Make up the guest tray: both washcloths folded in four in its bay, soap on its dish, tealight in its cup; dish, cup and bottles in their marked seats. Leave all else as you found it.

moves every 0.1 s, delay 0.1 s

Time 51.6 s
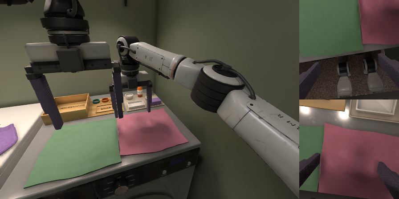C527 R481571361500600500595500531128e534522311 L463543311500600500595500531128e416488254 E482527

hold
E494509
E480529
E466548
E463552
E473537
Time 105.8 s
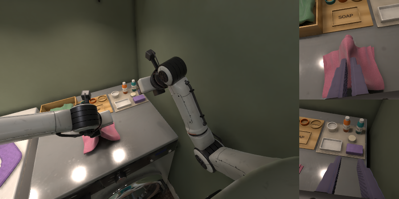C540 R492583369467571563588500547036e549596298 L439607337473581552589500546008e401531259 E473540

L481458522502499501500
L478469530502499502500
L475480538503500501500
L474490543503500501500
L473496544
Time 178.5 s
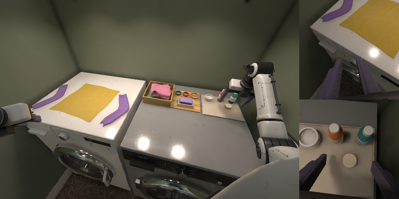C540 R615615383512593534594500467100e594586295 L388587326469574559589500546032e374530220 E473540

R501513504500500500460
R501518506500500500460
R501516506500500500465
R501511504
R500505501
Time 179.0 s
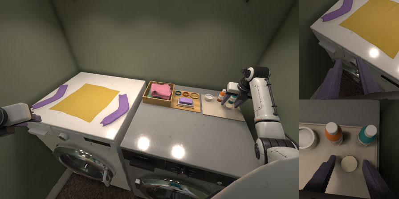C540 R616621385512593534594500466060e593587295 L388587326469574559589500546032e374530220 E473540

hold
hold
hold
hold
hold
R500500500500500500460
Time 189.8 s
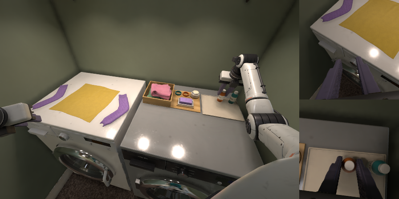C540 R611614402510593534595500470031e588574309 L388587327469574559589500546032e374530220 E473540

R500497500500500500490
R498482501
R494467502
R478469506500498500500
R461481511500496500500
R451491514500496500500
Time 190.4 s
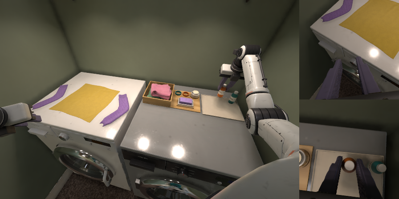C540 R606604403510593535596501471031e587570312 L388587327469574560589500546032e374530221 E473540

R449495515500495500500
R448496515500495500500
R448496515500495500500
R448496515501495500500
R450499515501495501500
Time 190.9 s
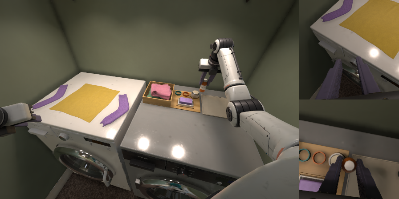C540 R579600411508593535598500480031e573568319 L388587327469574559589500546032e374530220 E473540

R459514512500496501500
R470528509500497500500
R484523504
hold
R500499500
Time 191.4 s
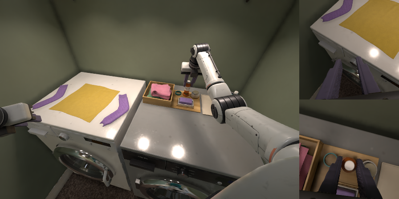C540 R560608417506593535599500486031e562567321 L388587326469574559589500546032e374530220 E473540

hold
R500501500
R501505500
R501510500
R500512500
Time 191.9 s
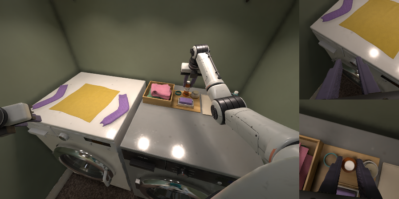C540 R560609417505593536599500486031e562567321 L388587327469574559589500546032e374530220 E473540

R500512500
R500507500
R500502500
R500500500
hold
R500500500500500500516
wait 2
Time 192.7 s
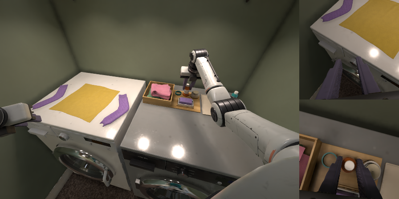C540 R560613417505593536599500486031e562569320 L388587327469574559589500546032e374530220 E473540

hold
hold
hold
R500497499
R499482493
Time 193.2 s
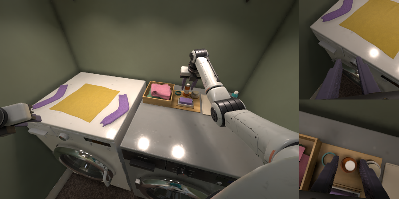C540 R560613417505593536599500486047e562569320 L388587327469574559589500546032e374530220 E473540

R501467487
R512466483500502500500
R525474482499503500500
R540487483499504501500
R550497485500505501500
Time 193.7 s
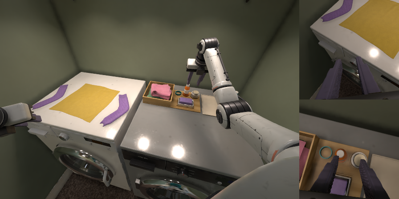C540 R567599409506593536599500483047e567570319 L388587327469574560589500546032e374530220 E473540

R554502485500505500500
R555502485499505499500
R555502485499505500500
R554502486500505500500
R554502486500505500500
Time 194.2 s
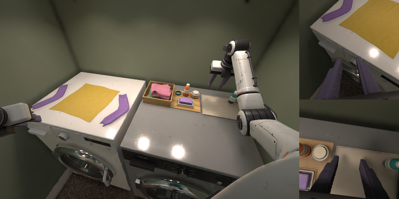C540 R597600401509593535596501474047e582573313 L388587327469574560589500546032e374530220 E473540

R554502485500505499500
R554502485500505499500
R550502487499505500500
R531501492
R510500497500501499500
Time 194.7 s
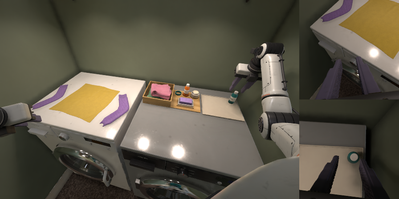C540 R624601394512593534594501465047e595571307 L388587327469574560589500546032e374530220 E473540

hold
hold
R501513504
R503524509
R503524509
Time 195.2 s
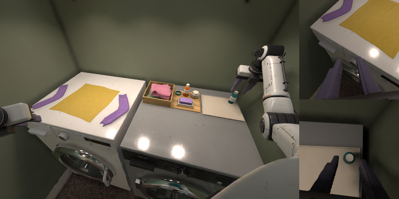C540 R626604395512593534594500465047e596571306 L388587327469574560589500546032e374530221 E473540

R502518507
R501515506
R501514505
R501509503
hold
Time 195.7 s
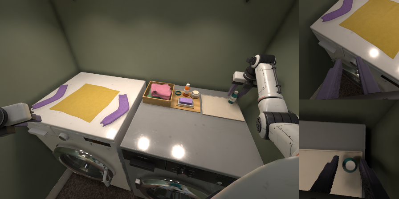C540 R627614398512593533594500465047e594571307 L388587327469574559589500546032e374530220 E473540

hold
R500499500500500500460
R500500500500500500460
R501500500500500500460
R500500500500500500460
R500500500500500500490
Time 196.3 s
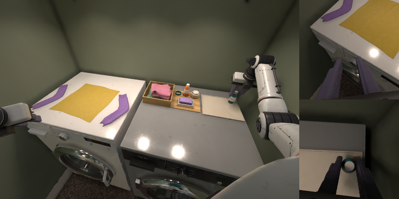C540 R627614398512593534594500465031e594571307 L388587327469574560589500546032e374530220 E473540

R500500500500500500490
R499498500500500500490
R491490503
R480481506500498500500
R465479510500497500500
R454482512500496500500
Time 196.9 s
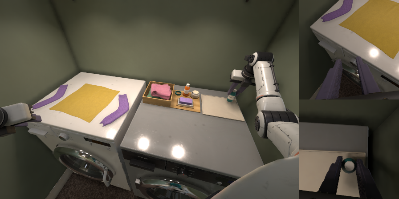C540 R622610399512593534594500466031e592570309 L388587327469574559589500546032e374530220 E473540

R449484514500495500500
R448483515500495501500
R448482515500495501500
R449483514500495500500
R449484514500495500500
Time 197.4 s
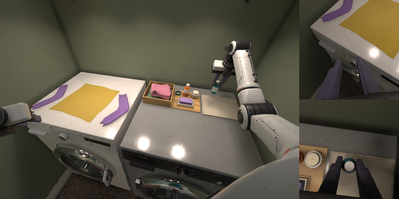C540 R596600407509593534597500474031e581568316 L388587327469574559589500546032e374530220 E473540

R449484514500495501500
R448483514501495501500
R448483514501495500500
R448484514500495500500
R451488514500495501500
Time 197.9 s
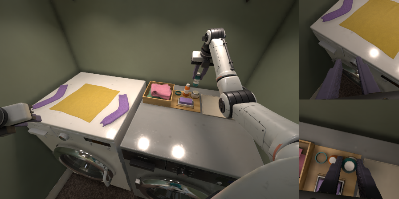C540 R567591414506593535599500483031e566561323 L388587327469574559589500546032e374530220 E473540

R460507512501496501500
R471529509501497500500
R483546505
R491549502
R497532500
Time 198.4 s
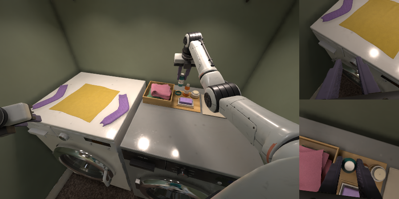C540 R548600420504593536599500490031e555559325 L388587327469574559589500546032e374530220 E473540

R499510500
hold
R500499500
R501500500
R501505500
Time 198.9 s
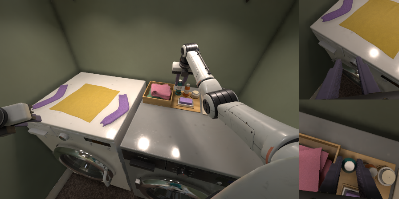C540 R547608420503593536599500490031e555563323 L388587327469574559589500546032e374530220 E473540

R501510500
R500513500
R500512500
R500507500
R500502500
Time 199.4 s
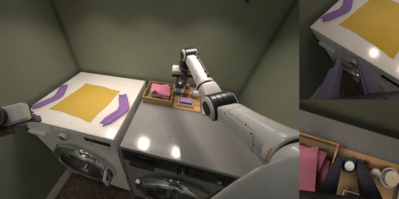C540 R548613420504593536599500490031e555564323 L388587327469574559589500546032e374530220 E473540

hold
hold
R500500500500500500510
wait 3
R500490496
R499473489
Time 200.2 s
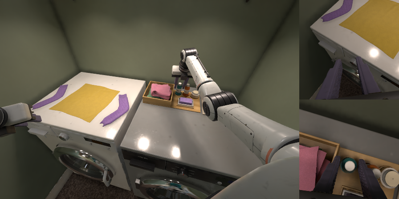C540 R548613420503593536599500490041e555565323 L388587327469574559589500546032e374530220 E473540

R497462483502500500500
R495462477505500499500
R494467472509500499500
R493473468513500498500
R491476466515501498500
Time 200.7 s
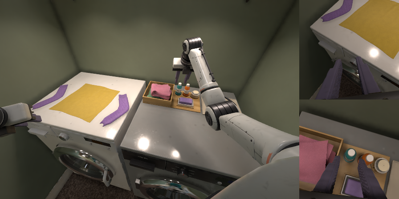C540 R545596410504590544599500490041e559574318 L388587327469574559589500546032e374530220 E473540

R490475463517501498500
R490476464516500499500e505528475
R494486478509499499500
R498496494
hold
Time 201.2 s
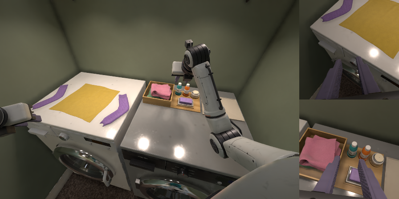C540 R541583393507574567599500490041e563590306 L388587327469574560589500546032e374530221 E473540

hold
hold
hold
R500500500
hold
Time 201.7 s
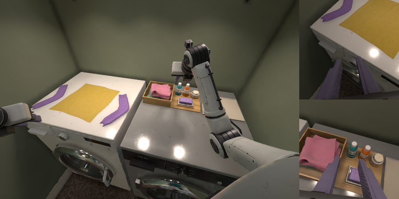C540 R541584393507574566599500490041e563589306 L388587327469574560589500546032e374530220 E473540

hold
hold
hold
hold
hold
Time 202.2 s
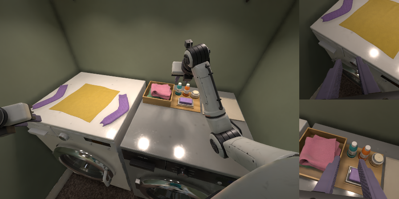C540 R541584393507574566599500490041e563589306 L388587327469574560589500546032e374530220 E473540

done
